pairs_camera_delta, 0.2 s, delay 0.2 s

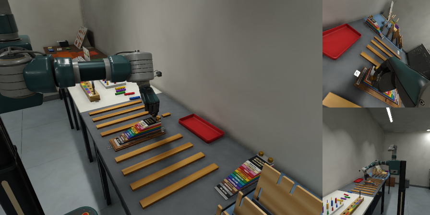R -40 31 996, 0 88 47, 52 40 -76, 4, tips 13 33 125, 16 60 125, 7 45 74, -10 40 66, -21 39 60. Base. Camera 598, 0 -88 -47

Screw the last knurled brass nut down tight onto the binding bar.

position x=+1 y=+0 z=+0 grip=+7 thumb thumb_x=-2 thumb_y=-4 thumb_z=+0 index index_x=+4 index_y=+5 index_z=+0 middle middle_x=+0 middle_y=+0 middle_z=+0 ring ring_x=+0 ring_y=+0 ring_z=+0 little little_x=+0 little_y=+0 little_z=+0 | base forward=+0 left=+0 turn_left=+0.0
